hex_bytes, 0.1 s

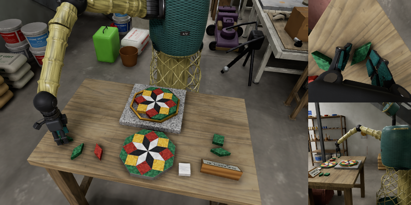R -436 818 620, 0 100 1, -30 -1 95, 53. Base. Camera 852, 0 69 72, 100 -1 0

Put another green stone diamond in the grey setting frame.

7FA805804800800800C96800800800
